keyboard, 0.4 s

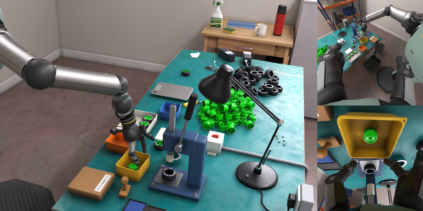R -37 891 1217, 31 95 -9, 28 0 96, 65, tips 0 -42 145, 23 102 129, 0 41 147, -23 102 129. L -438 372 1770, 36 49 -79, -92 7 -38, 126, tips 0 76 145, 23 -74 147, 0 -74 147, -23 -74 147. Camera 987, 2 48 88, 100 -4 0

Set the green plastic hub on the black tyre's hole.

R> a27 f7 w11 i3 q1 j8
